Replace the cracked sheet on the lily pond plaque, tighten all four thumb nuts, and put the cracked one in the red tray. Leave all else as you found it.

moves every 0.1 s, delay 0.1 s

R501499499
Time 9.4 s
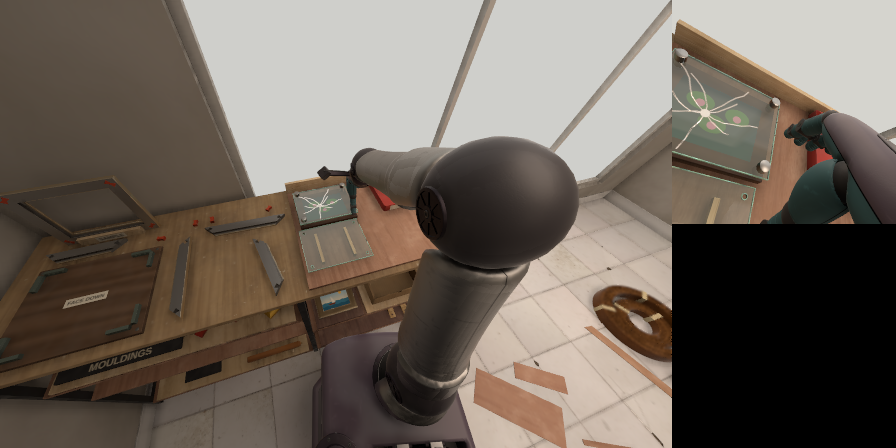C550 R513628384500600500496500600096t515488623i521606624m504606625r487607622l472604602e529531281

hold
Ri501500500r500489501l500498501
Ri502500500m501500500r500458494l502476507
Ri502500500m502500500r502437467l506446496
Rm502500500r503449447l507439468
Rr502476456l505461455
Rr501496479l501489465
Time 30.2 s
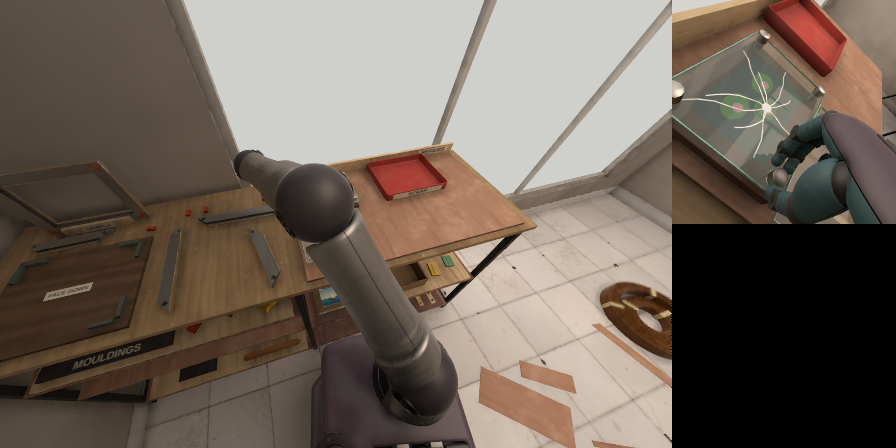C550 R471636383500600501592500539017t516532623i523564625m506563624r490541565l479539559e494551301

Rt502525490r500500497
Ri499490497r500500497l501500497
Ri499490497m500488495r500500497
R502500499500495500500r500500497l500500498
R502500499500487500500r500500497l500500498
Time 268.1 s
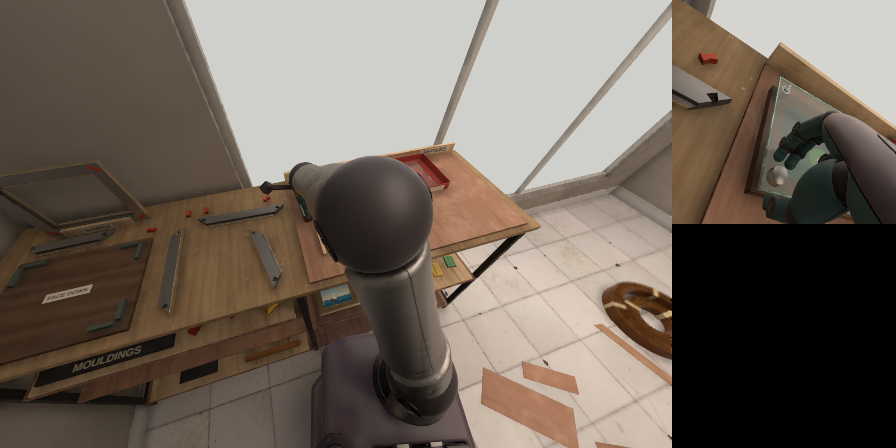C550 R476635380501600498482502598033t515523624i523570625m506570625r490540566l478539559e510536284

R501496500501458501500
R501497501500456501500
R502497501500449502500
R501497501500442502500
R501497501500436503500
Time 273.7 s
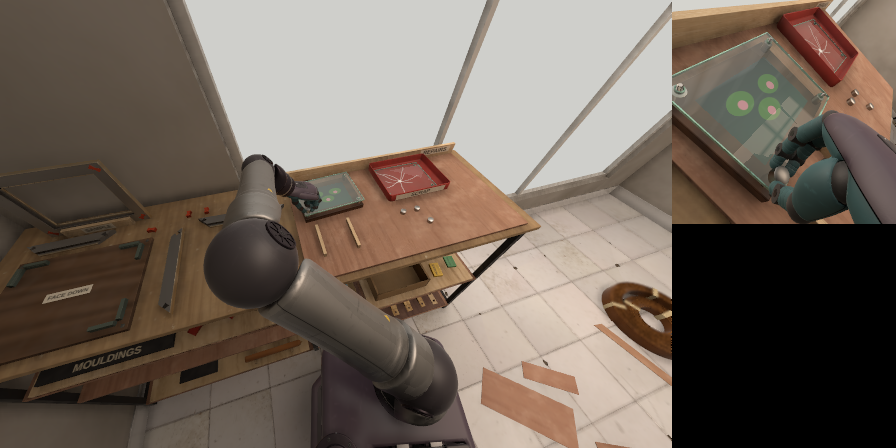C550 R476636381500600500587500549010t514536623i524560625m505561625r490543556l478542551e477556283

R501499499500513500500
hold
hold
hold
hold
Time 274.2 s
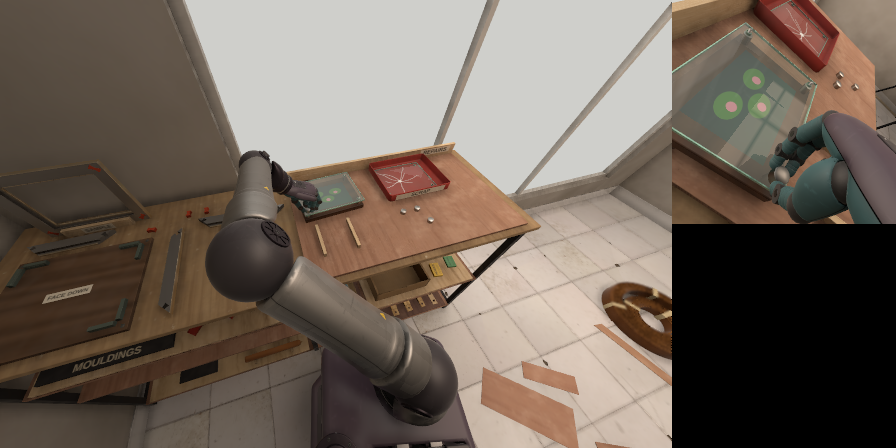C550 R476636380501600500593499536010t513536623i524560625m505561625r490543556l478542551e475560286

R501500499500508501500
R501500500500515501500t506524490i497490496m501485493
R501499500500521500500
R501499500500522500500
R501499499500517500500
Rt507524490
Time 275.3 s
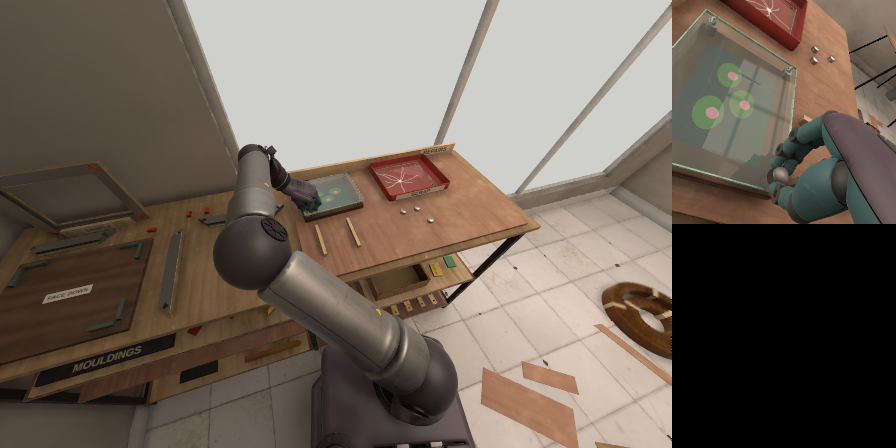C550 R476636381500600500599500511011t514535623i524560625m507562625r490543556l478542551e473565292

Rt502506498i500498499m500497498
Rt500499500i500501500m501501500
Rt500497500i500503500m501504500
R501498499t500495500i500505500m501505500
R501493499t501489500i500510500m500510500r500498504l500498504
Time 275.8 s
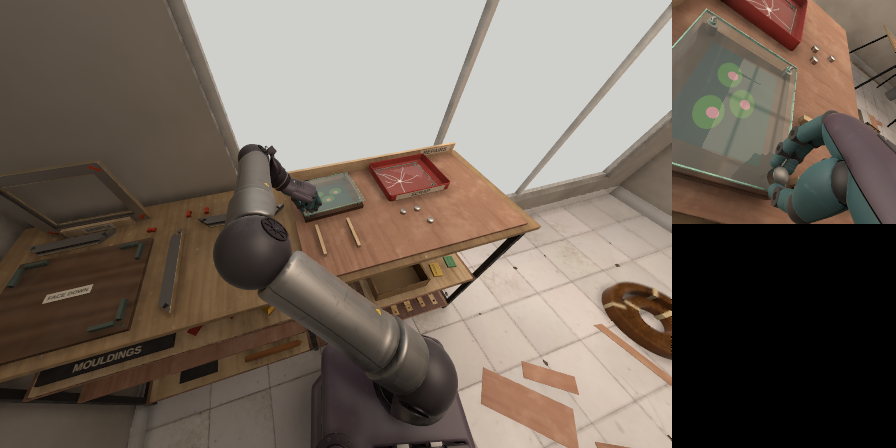C550 R476636381500600499599500511015t513533624i524562625m507563625r490543556l478542551e473565292

R502485499i500510500m500507500l500499503
R509476500501494500500t501494500i500505500m499503500r500498507l501498506
R520471502500486500500i499500500r500500504l501500503
R537475503500473500500i500498500r500500503l500500503
R553483505500461500500r500500502l500500502
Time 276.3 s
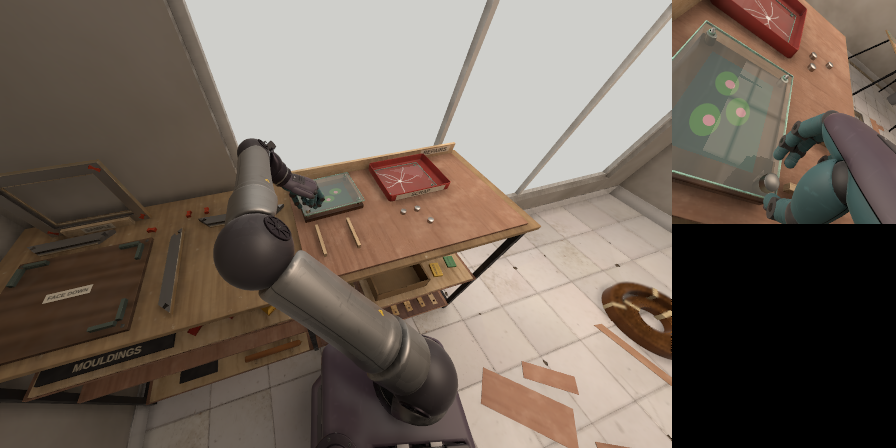C550 R478631381500600500599500515034t514523624i524572625m507571625r490541562l478540556e475561290

R565491506500452500500r500500502
R570496506500448500500r500500502
R571499506500446500500r500500502l501500501
R570500505501446500500
R565500505501450500500
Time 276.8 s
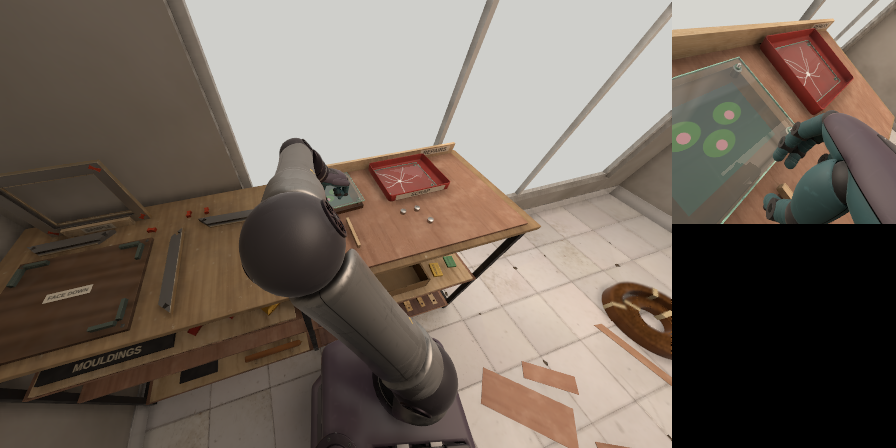C550 R500626384500600499574501567033t514523624i524570625m506571625r490541565l478540559e493543281

R558500504501455500500l500499501
R552499504501460500500
R548498504501464500500
R545497504502467500500
R543497504502469500500
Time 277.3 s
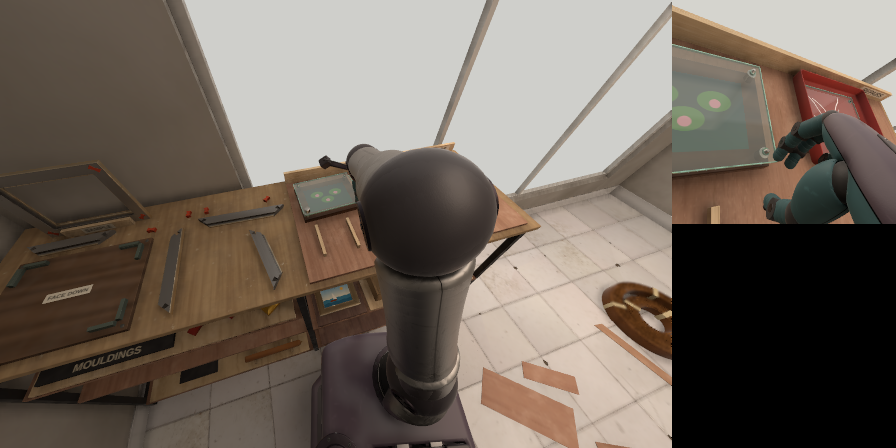C550 R521627386500600498524502597033t514523624i524570625m506571625r490541566l478539560e519533281

R543498503501469500500
R545498504501468500500
R547498504501466500500
R551498505502462501500
R558497506502457501500
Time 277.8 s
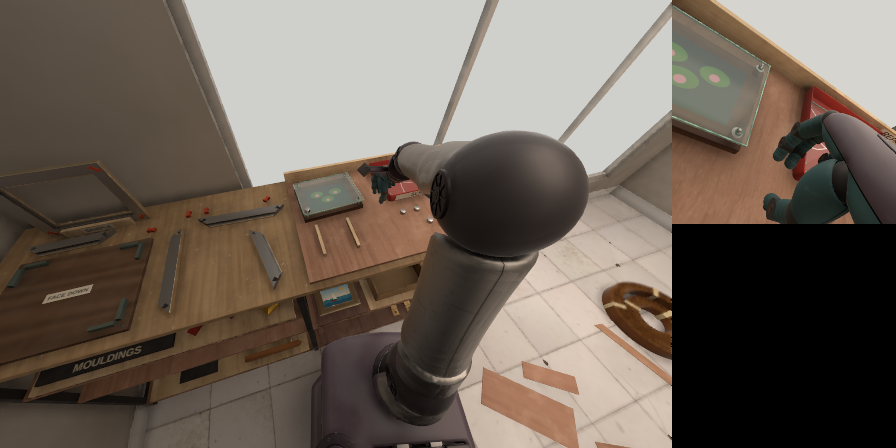C550 R538627387501600498483502598033t514523624i524570625m506571625r490541566l478539560e535532285

R565498507502451501500
R570498508501448501500
R569505507501448501500e550533554
R565517505501452501500
R553529503501461501500
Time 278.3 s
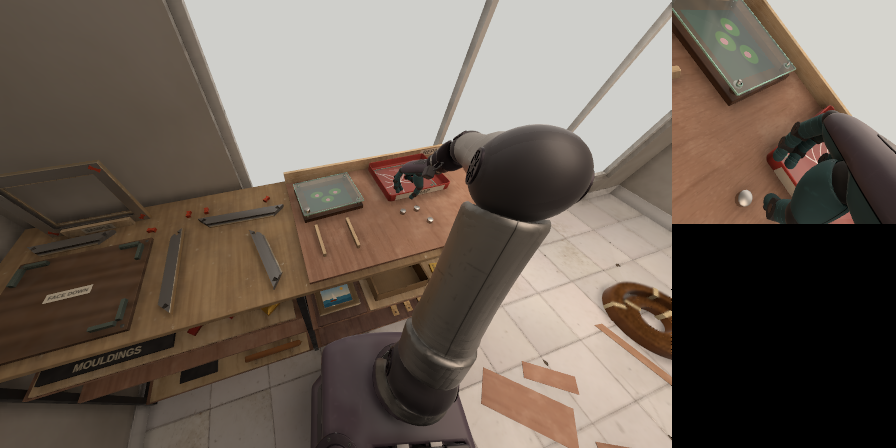C550 R561627390501600499429501570033t514523624i524570625m506571625r490541566l478539560e551539300

R534536501500474501500
R517533499
R505523499
hold
hold
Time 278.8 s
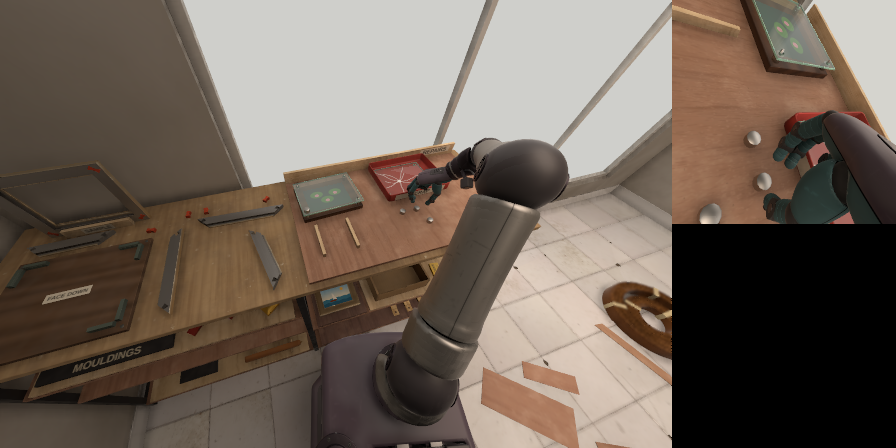C550 R574638391500600500409500541033t514523624i524570625m506571625r490541566l478539560e563550313

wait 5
R499499499
hold
hold
R499504499
R499510499t501499500i500501500
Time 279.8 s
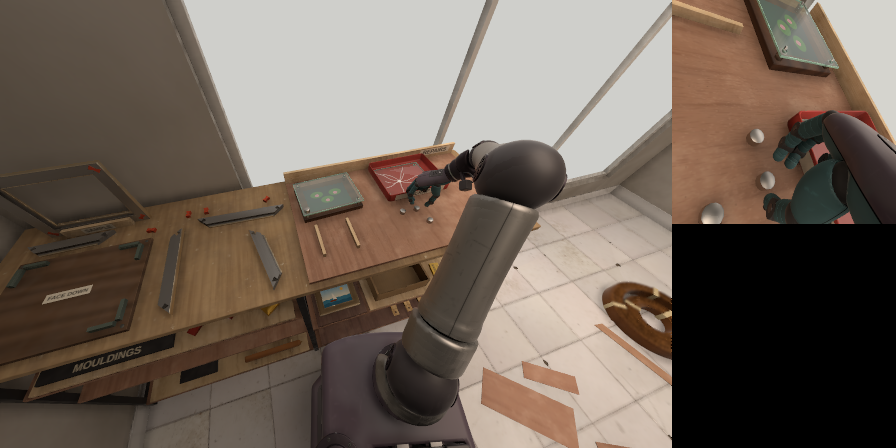C550 R574639391500600499409500541033t514523624i524570625m506571625r490541566l478539560e563550313

R498515499t501506499i499497499m500497499r500500499l501500499
R499517499t500503500i500497500m500496500r500499500
R499515499t500503501
R500511499t500503500m500498500
R500507499t500502500i500497500m500496500l500500501
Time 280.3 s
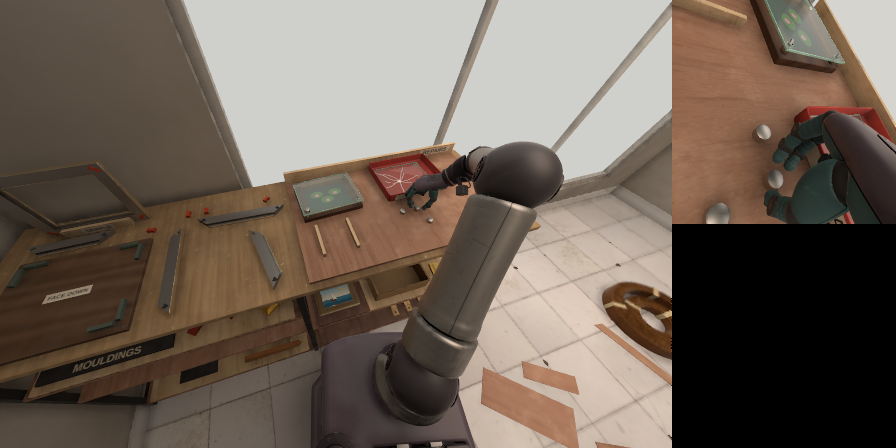C550 R573644391500600499409500541027t515526624i524568625m506568625r490540566l479539559e564552314

R500503499501500500500t500503500i500496500m500496500
Rt500502501m500496501
Rt500503500i500496500m500496500
Rt500504500i500496500
Rt500504500i500496500
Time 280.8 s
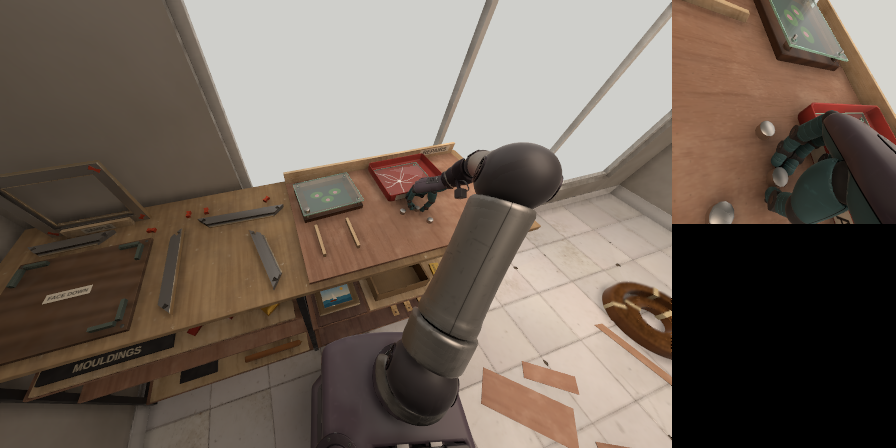C550 R573646391500600500409500541019t515529624i524564625m506562625r490540566l479539560e564552315

R500494499t501509498i499497499m500495498r500501499l500501499
R500487499t501517494i499494497m499491496r500500497l501500497
R500475499t501518493i498493497m499491496
R497463501t501518494i499491497m499490496r500500497l501500497
R486454508r500500497l501500497
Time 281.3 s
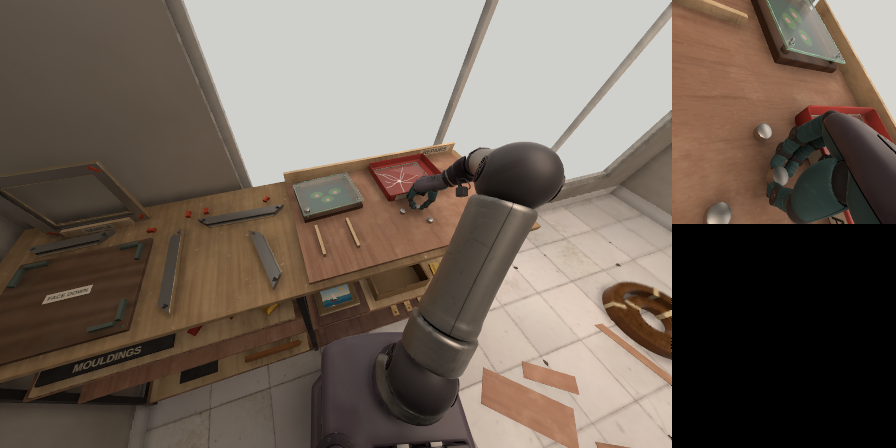C550 R573643391500600500409500541011t516534623i524561624m506560625r490540564l479539558e564551314

R471451516t501517494i499490497m500490496r500500497
R454462526t501518493i498491497r500500497l500500498
R442475534t501519493m500490496r500501497l500500498e474501512
R434488539i498491497l500501498
R430495542t501520493i498490497r500501498l500501498
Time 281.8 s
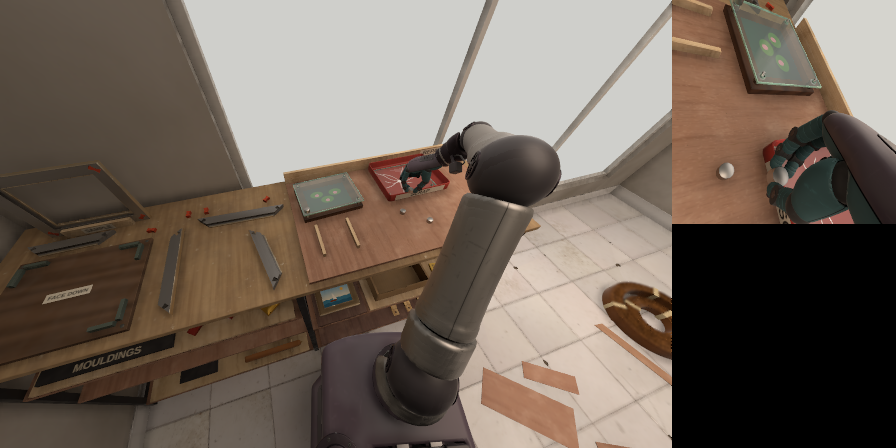C550 R563628398500600500409500541011t516534624i524560625m506559625r490540559l479539554e558548313

R429498542t501521492m500489495r500501498
R429498542l500501499
R429499541i498489496r499501499l500501499
R428499541500499500500t501522491m499488495r499501499
R428499542l500501499
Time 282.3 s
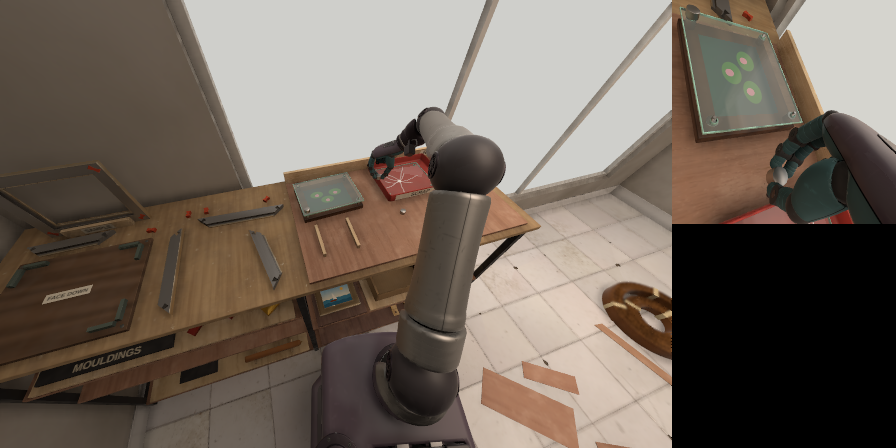C550 R536627414500600500409500541011t516534624i524560625m507559625r490541557l478541552e548554322

R431500540
R444505533501500500500
R461510522
R478510512t501520493m500489495r500501500
hold
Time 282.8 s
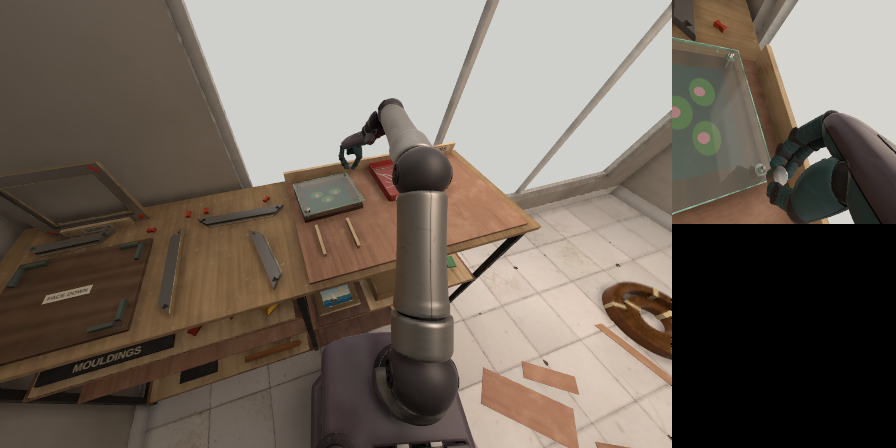C550 R512628429500600499408501540010t516534624i524560625m506559625r490542556l478542551e539565333

Rt500518493i498491496m499490495
Rt500517494i499492497m499491496
Rt500515495i499493498m499492496
Rt501519493i498491497m500490495
Rt501522491i498489496m500489494
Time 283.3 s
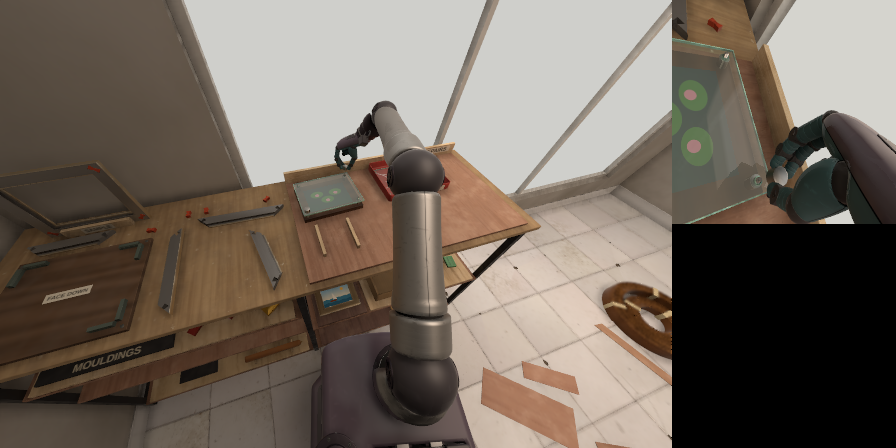C550 R510630430500600500409500540011t515534624i524560625m506559625r490543556l478542551e537567335

Rt501521492m500489495
R502499499t501522491
Rt501524491i498488496m499488495
hold
Rt501522491i497489496
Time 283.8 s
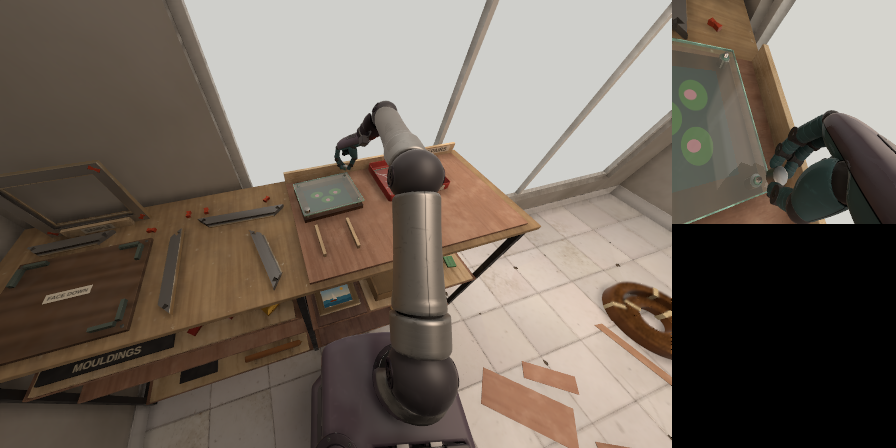C550 R510630430500600500409500540010t515534624i524560625m506559625r490543556l478542551e538567335

R501499498t501519493i497491497m500490495
Rt501515494i498492497m501492496
Rt501513496i498493498m501493497
Rt500507498i499494498m501496498r500501499
R500501498
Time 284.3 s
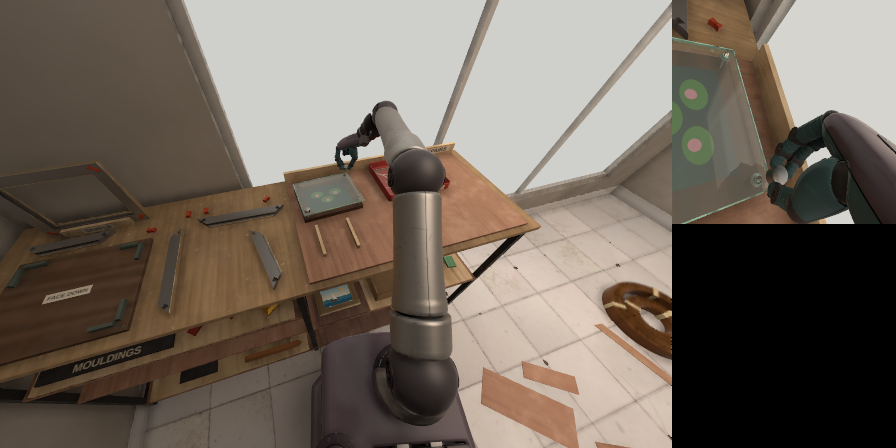C550 R510630430500600500409500540011t515534624i524561625m506559625r490543556l478542551e538567335

R500504496i499495498
R499507494t500509497
R499509494t500511496i498495498m500494497
R499509495t501514495i498493498
R500509496t501516495i498492498m499492497
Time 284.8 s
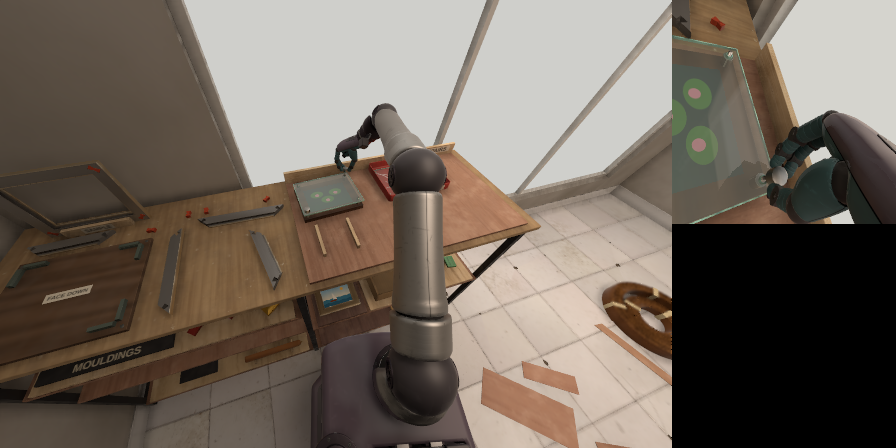C550 R510632429500600500409500540012t515533624i524561625m507559625r490543555l478542551e538566334

R500507498500498500500t501517494i498491497
R501506498500494500500
R501504499500488500500m500492496
R500504499500482500500
R500503500500478500500
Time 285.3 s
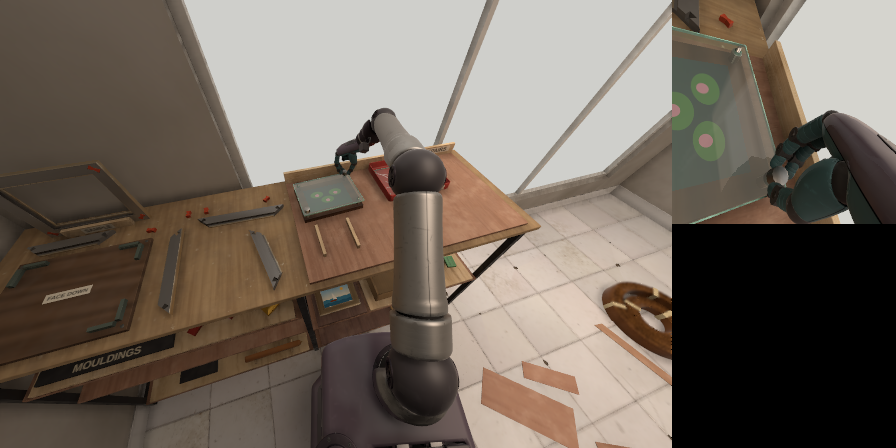C550 R509635428500600500407500536010t515534624i524561625m506558625r490543555l478542551e538568335

R500502500500475500500
R501501499500479500500
R501500499500486500500t500518494i498490497
Rt500520492i498488495m500491496
Rt499523491i498486495m500490496
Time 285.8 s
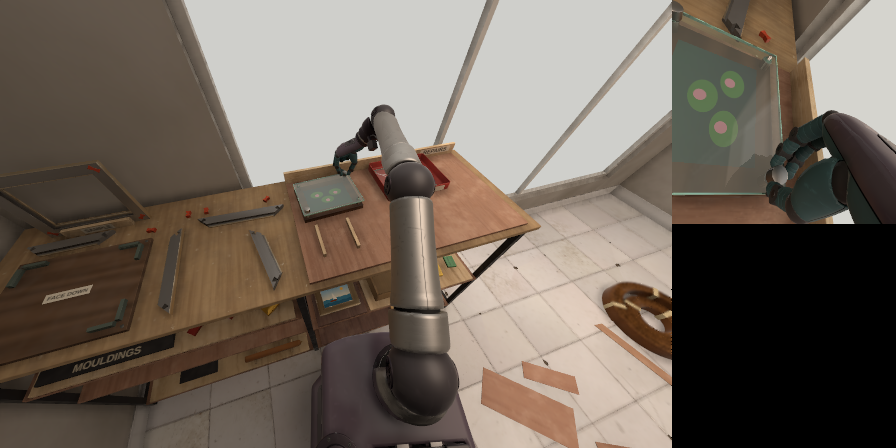C550 R509636429500600500400500509010t517534624i524561625m506558624r490543555l478542551e539580342

Rt499524490m500489495
Rm500490495
Rt499523490
R501500498500504500500t498521491i497487495
R501500498500511500500t498520492m500491496
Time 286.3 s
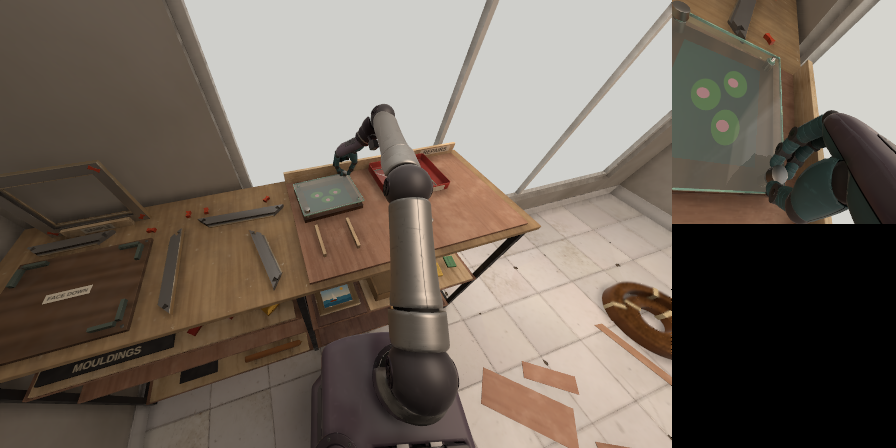C550 R509636429500600500400500507010t517535623i524561625m506558624r490543555l478542551e539581342

R500500498500525500500e496462480
R501500497500541500500
R501500497500555500500t498519493i498489496m500492497
R501500497500565500500t499516494i499491497m500494497
R501500497500571500500t501519493i498490497m500493497
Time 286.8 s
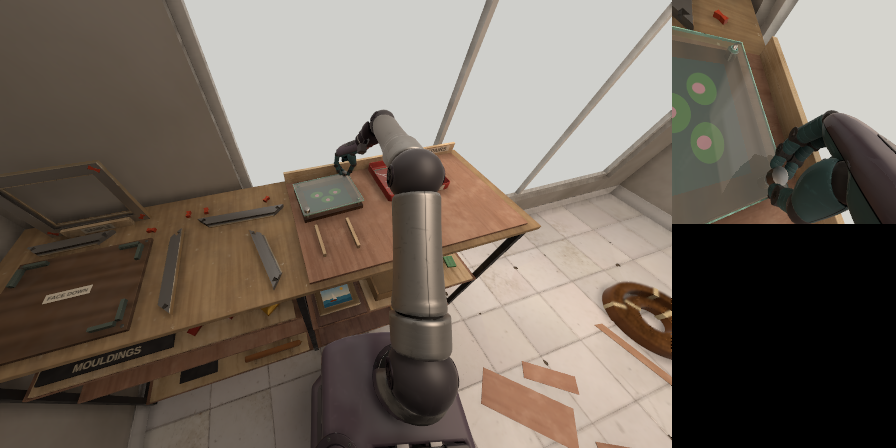C550 R509636429500600500413501548010t514534624i524560624m506558624r490543555l478542551e537567334

R501500497501572500500t502521492m499491496e440466459
R501500497501571500500t504523491i498490496m499490495
R501500498501569500500m499489495
R501500498501568499500t505521492i498489496m500489495
R500499499501569499500t505522492i497488496m500488495
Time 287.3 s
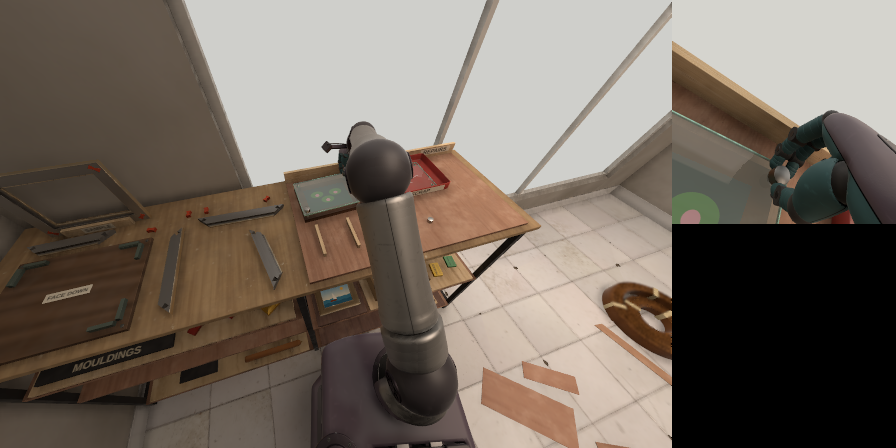C550 R509636428499600498486502599009t512535623i524560624m505559624r490543555l478542551e516553320

R499499499501570498500t505522491i497487495
R499498500501572498500
R498498500501574498500i497487495m500490495
R498498500501567497500t503521492i497488496m500491496
R498499499501554497500t503520492i498490496m500492496
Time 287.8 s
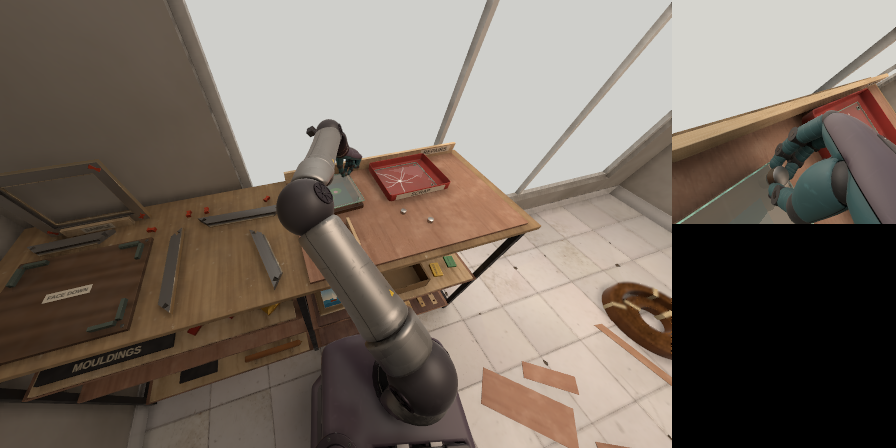C550 R509636428498600499571502571009t514534623i524559624m506557624r490543555l478542551e488571318

R499499499501537497500t502510497i499495498m500496498
R499498498500521499500t501500500i501500500m500499500
R500497498500505499500t501498500i500503500m500502500e500509506
R500495498499491500500t501496500i500504500m500504500
R500494499500472500500t501491500i500510500m500511499r500498502l500499502
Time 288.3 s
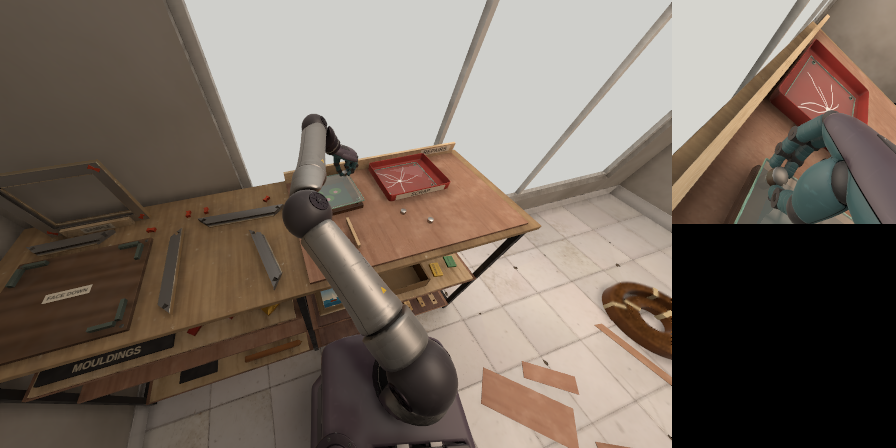C550 R509635428500600500592500538014t513532624i525562625m506560625r490543555l478542551e486584326

R501493499500453500500t501491501i499511501m500512500r500499504l500499503
R501496498500438500500t501494501i499506501r500498507l501498506
R502498498500431500500m500503501l500500504
R502500498500428500500r500500504l500500502
R501500499501429500500m500499500r500500502l500500502e575445500
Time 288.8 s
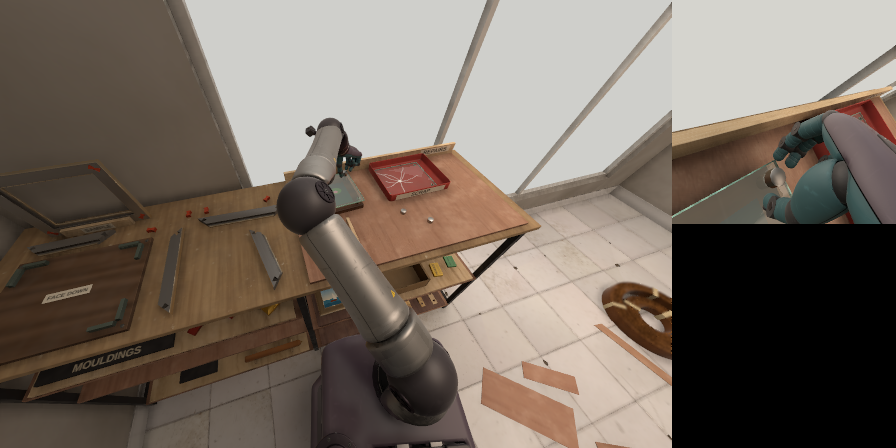C550 R509634428499600498550502587034t515523624i524571626m506572625r490541562l478540556e488569317

R500498499502429500500r500500502
R499496499502430501500
R500494500503429501500r500500502l501500501
R501493501503427502500r500499501l501500501e577511532
R501494501502426502500r500499501
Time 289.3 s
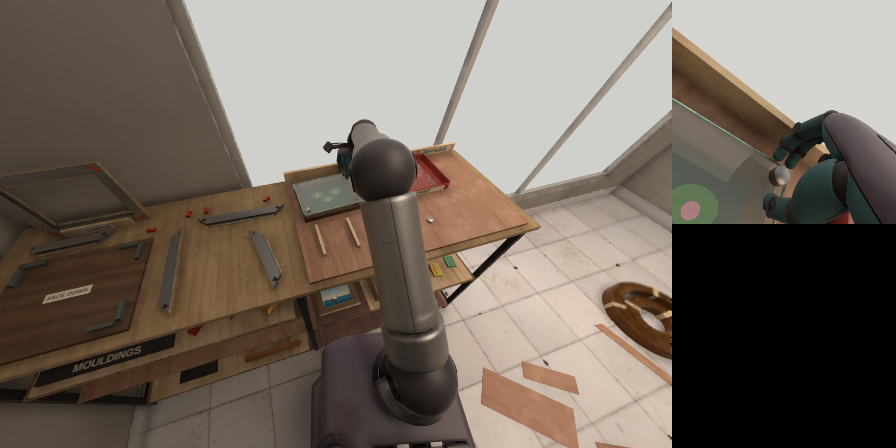C550 R509635428502600498461503592033t515523625i523571626m506571625r490541565l478540558e518554320

R502496501501427503500l500499501
R502497501501430503500t500504500i500496500m500497500
R504500500500440503500t500507500i500493500m500494500
R505502498500453502500t501510498i500495499m500496499r500500499l500500499
R505503497500470501500t500505500i500494500m500496500r500500501l501500500
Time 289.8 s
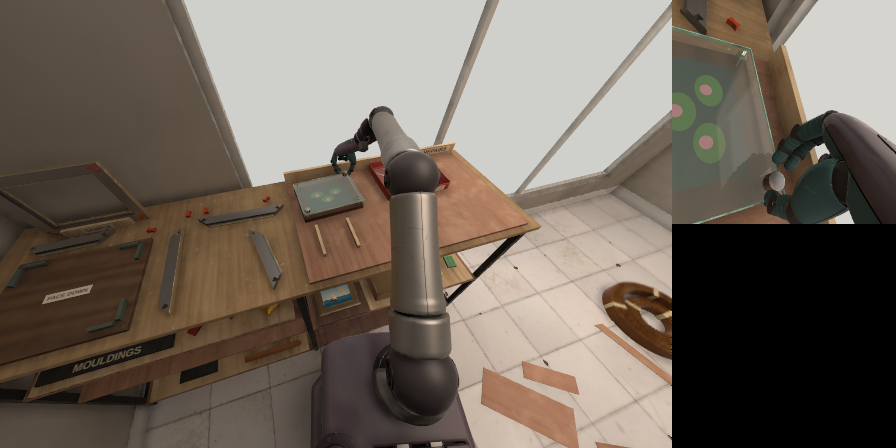C550 R508634429501600500404501526024t515527625i524566626m506567625r490540566l478539559e536569336

R504502497500484501500t500499500i500495500m500496500r500500501
Rr500500501
Ri500497500m500496500
Rt501506499i500497499m500499500r500500499
Rt502518495i499492497m500495497r500500497l500501498
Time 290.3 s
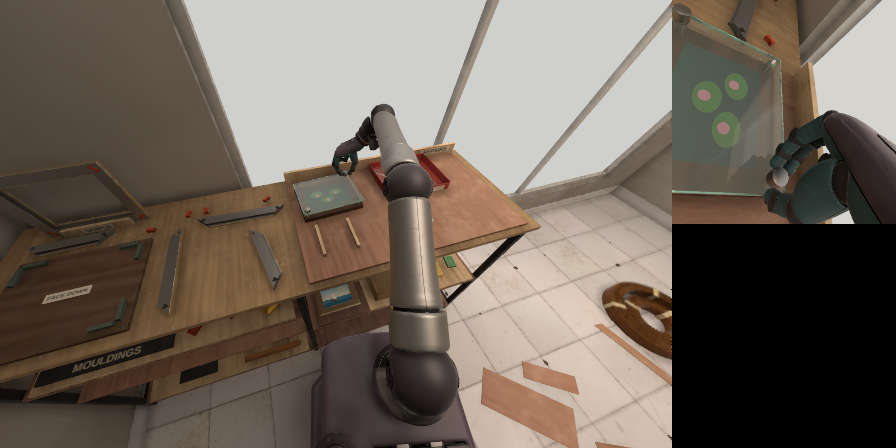C550 R509635428500600500400500507019t515528624i524561626m506562625r490540566l479539559e538580342

Rt503526490i498487495m500490495l500500497
Rt502522492r500500497
R500498499500506500500t501515495i498490497m500493498r500500497l501500498
R500498499500515500500r500500497l501501498
R500498499500531500500r500500497l501501498
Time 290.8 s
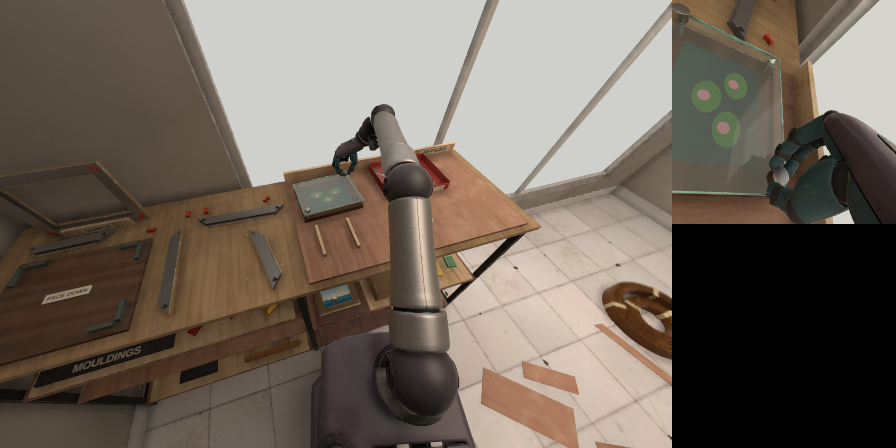C550 R509635428500600500400500509011t515534623i524560625m506561624r490540562l479539556e538580342

R500499499500547500500r500500497l500500498
R500499498500561500500
R500499497501569500500t502516494r500501497l500500498e463443453
R501499497501572499500t503520493i498490496m499493497
R501500497501572499500t504522491i498489495m499492496l500501498
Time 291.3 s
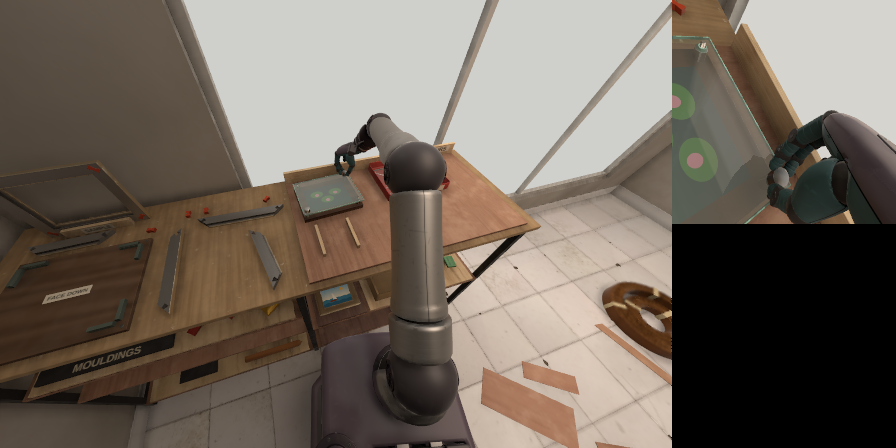C550 R508635429500600499428501569011t514533623i524558625m506560624r490540558l479540553e534560330

R501500498501571500500t504525490i498488495m499490495r499501499
R501499498501569500500l500501499
R501499499501568500500t505523491i497487495r500501499l500501499e407527481
R501498499501569499500m500489495r500501499
R500497500501571498500
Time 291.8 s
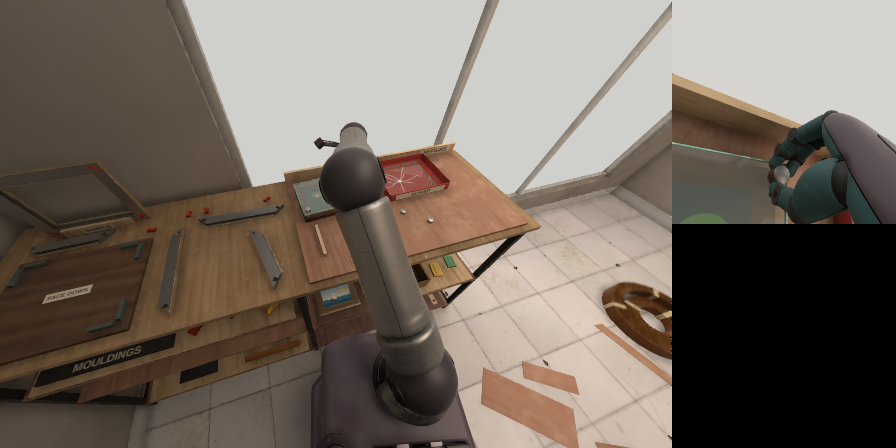C550 R509636428499600498511502599010t514535623i525559625m505560624r490542556l478541551e507556318

R500497500501573497500
R500497500501573497500
R500497500501562497500
R499497499501548497500t504517494i497489496m500493497r500501500
R499498498500530498500t502506499i499496499m500497499
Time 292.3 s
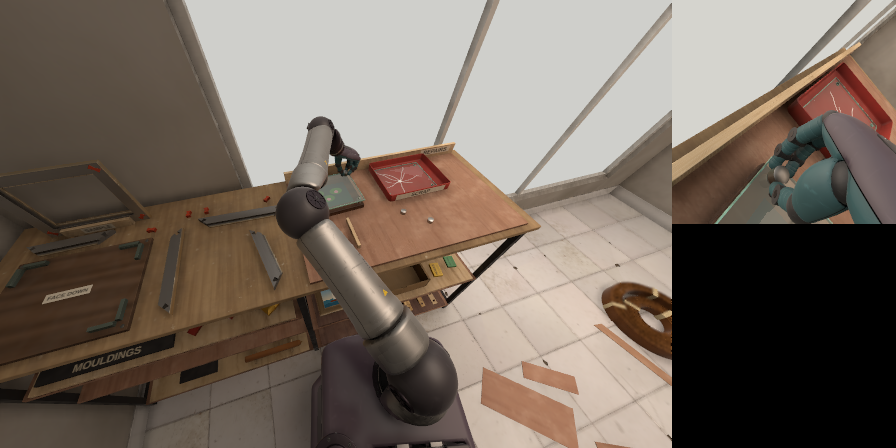C550 R509636429499600500585501553010t514535623i525559625m505560624r490542556l478542551e485578321

R500498498500515498500t500499500i500501500m500501500r500499500
R500497497500499499500t500497500i500503500m500503500r500499500
R500495497500484500500t500495500i500505500m500505500
R501495498500464500500t501490501i500510500m500510500r500499504l501498502
R501496498499446500500i499510499m501509500l500498505e501454469
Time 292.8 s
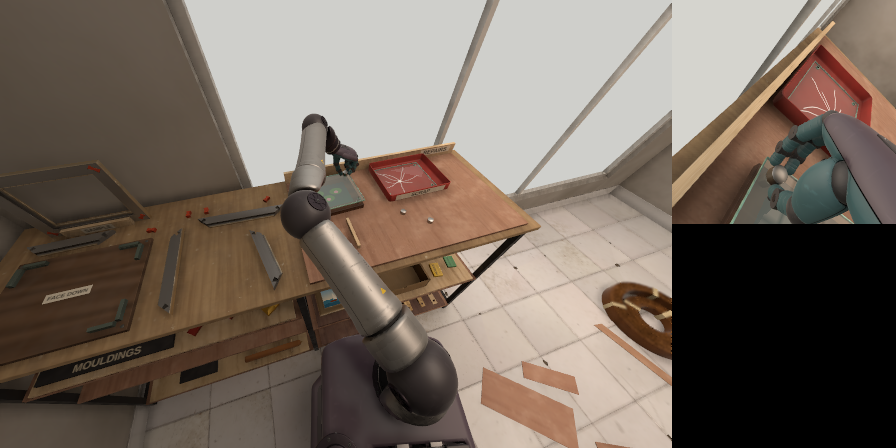C550 R509635428500600500589500545019t514531623i525565626m505565625r490542556l478541551e486583325

R502498498500434500500i499506500m501504500r500499507l500499504
R502500497500429500500i499501500l500499506
R502500498501428500500i500498500r500500504
R501500498502429500500i500498500r500500502l501500504
R500498499502430500500r500500502
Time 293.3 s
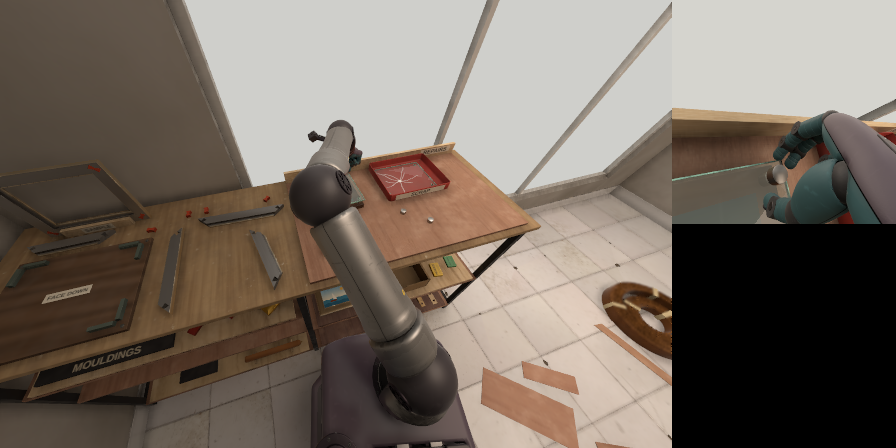C550 R509635428500600497525503597033t514523624i524571625m506571625r490540564l478539558e494562316

R500495499502430501500e589481520
R500493500502429501500e582500527
R501493501502426502500e572518535
R501495501502426503500e560536542
R502496501501427503500
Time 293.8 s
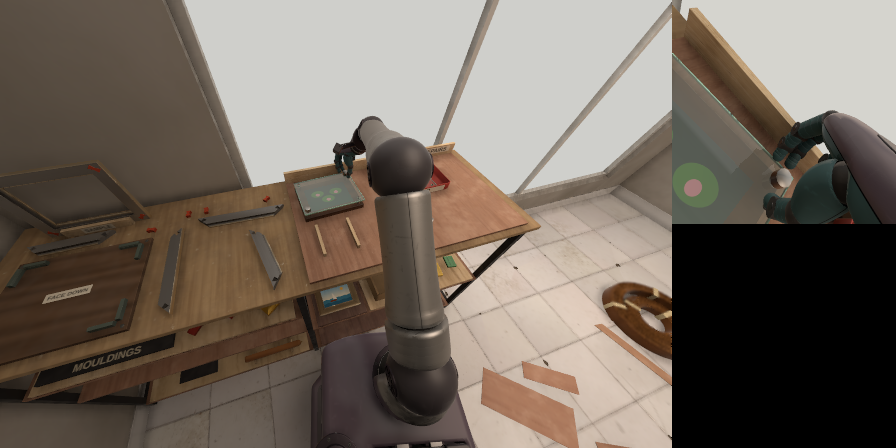C550 R509635428503600498438503578033t514523624i524571625m506571625r490540566l479539560e525555324

R503498500501433503500t501508500i500492500m500492500
R505501499500445503500t501504500i499498500m500499500
R505503498500460502500t500501500i500499500m500499500
R504503498500476501500i500495500m500495500
Ri500495500m500496500
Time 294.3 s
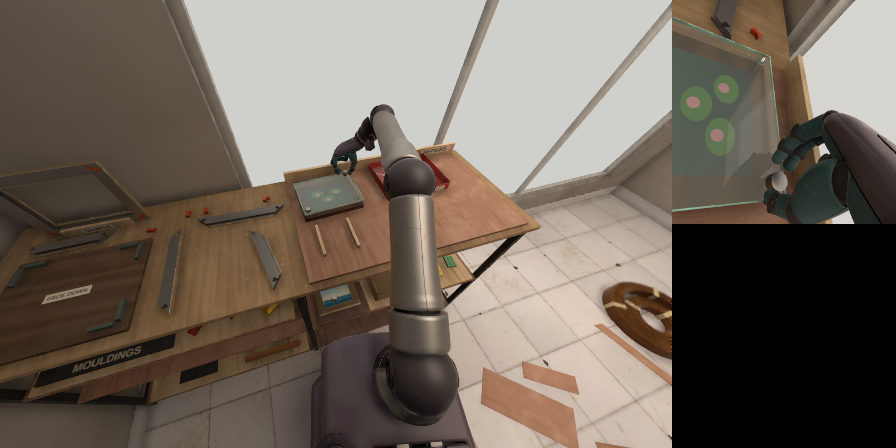C550 R509635429501600500401501514026t515526624i524568625m506568625r490540566l479539560e538575339

R502500498i500494500m500495500
Rt500505499
Rt501516496i499494498m500494498r500500498l500500498
Rt500505500i500499500m500497500r500500501l500499500
Rt500497501m500500501r500500501
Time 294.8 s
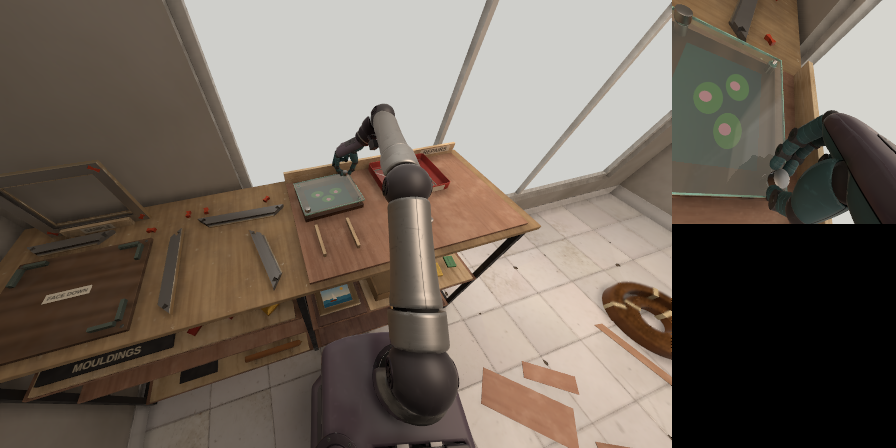C550 R509635428501600500400501507013t515532623i523559625m506561625r490540565l479539559e538580342

R500499499500504501500t501507498i499495499m500495498r499500500l500500499
R500500499500512500500t502518493i498490496m499490495r500500497l501500497
R500499499500526500500t501514496i499493498m499493497
R500498499500543500500t501514496i499494498m500493497r500500497l501501497
R499498499500557500500t501515495i499493498r500500497l501500497
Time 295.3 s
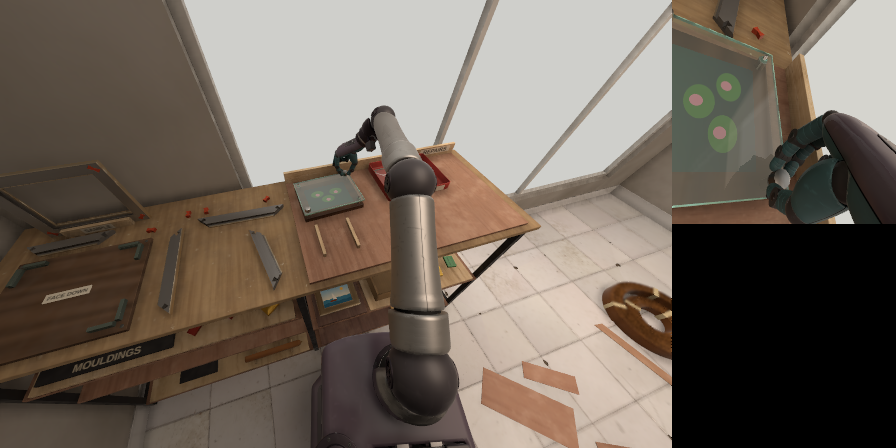C550 R509635429500600500402501522012t516532623i524558625m506560625r490540563l479539557e538576340

R500499499501567500500t501518494i498492497m500491496e467442454
R501499498501571500500t501521493i498491497m499490496r500500497l500500498
R501499498501572500500t502523491i498490496m499489495l500500498
R502499499501571500500t503525490i498490496m499487494r500501497l500501498
R502499499501570499500
